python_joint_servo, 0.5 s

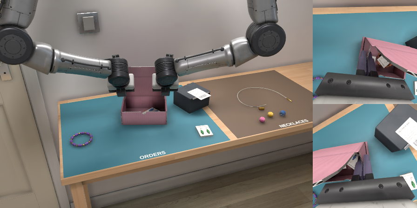R joints -6 22 -80 96 -44 -74 97, 161 -52 130, 63 -4 -77, -7 -100 0, 1. L joints -18 28 -62 102 -47 -57 85, 171 111 130, 64 -4 -77, -4 -100 1, 1. Torso joints 764. Base. Camera -804 52 650, 85 -6 -52, -8 -100 -1
right.servo_j([-0.113, 0.381, -1.389, 1.683, -0.761, -1.300, 1.687])
right.gripper.move(0.001)
left.servo_j([-0.319, 0.489, -1.077, 1.772, -0.818, -0.994, 1.483])
left.gripper.move(0.001)
torso.move(0.764)
base.move(0.000, 0.000, 0.000)

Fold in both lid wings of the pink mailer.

right.servo_j([-0.152, 0.276, -1.466, 1.324, -1.242, -1.340, 2.064])
right.gripper.move(0.000)
left.servo_j([-0.349, 0.396, -1.115, 1.432, -1.495, -1.003, 2.045])
left.gripper.move(0.000)
